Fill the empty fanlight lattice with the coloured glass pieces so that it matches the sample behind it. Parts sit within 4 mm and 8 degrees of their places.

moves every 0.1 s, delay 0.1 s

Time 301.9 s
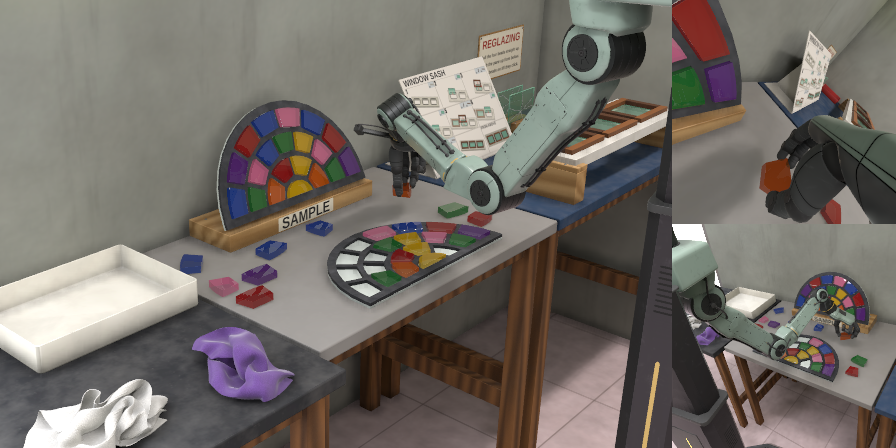C523 R545712815503600501536498593048t520522649i531590650m508588650r487550568e585679721

R514496462500477499500
R516498459500476498500
R517499455500473498500
R518501452500471498500
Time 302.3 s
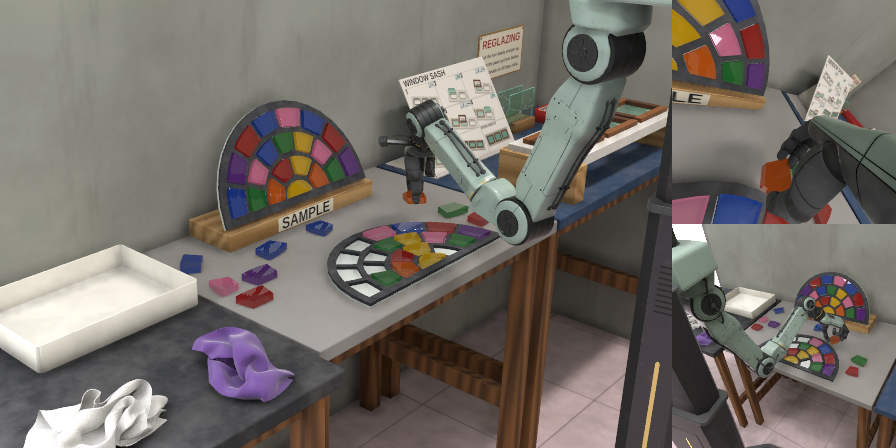C523 R552710795505600504494496600048t519522649i531590650m508588650r487552568e602692700

R519503450501470499500
R519505450501470499500
R519508450501470499500
R518512453500471499500
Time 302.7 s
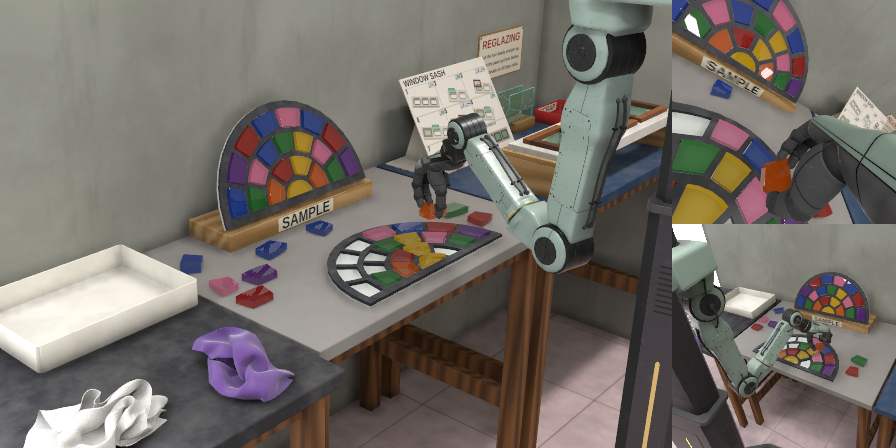C523 R559712775504600509455494589048t519522649i531590650m508588650r487552568e614696685

R515515461500476500500
R511516471500482500500
R507515482500489500500
R504513490499494500500
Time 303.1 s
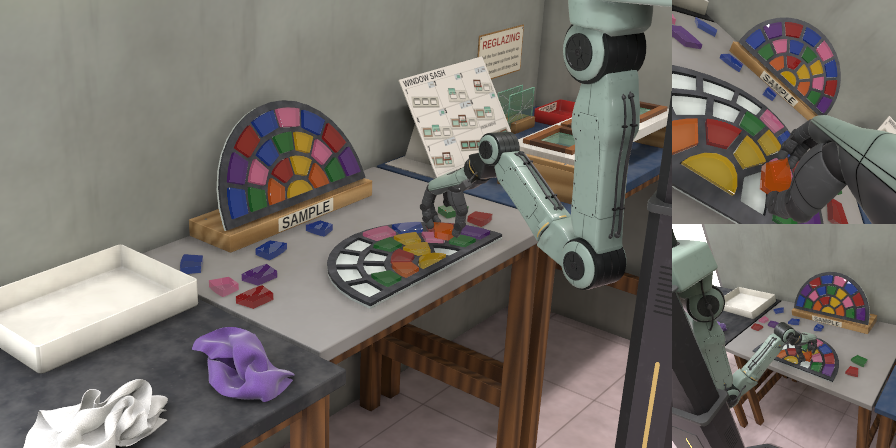C523 R564718760502599512429493570048t519522649i531590650m508588650r487552568e625696667

R502510496
R500506499
hold
hold
